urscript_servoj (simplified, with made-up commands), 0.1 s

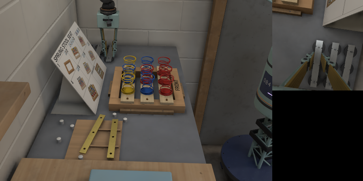R joints 32 61 68 0 51 -105, 866 -516 883, 0 0 -100, 96 -29 0, 31. Torso joints 171. Base. Camera 1137 931 1575, -24 -80 -55, -96 28 2
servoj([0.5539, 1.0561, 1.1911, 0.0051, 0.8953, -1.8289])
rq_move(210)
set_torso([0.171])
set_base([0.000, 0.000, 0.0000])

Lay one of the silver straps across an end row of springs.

servoj([0.5518, 1.0313, 1.1943, 0.0044, 0.9152, -1.8273])
rq_move(255)
set_base([0.000, 0.000, -0.0001])
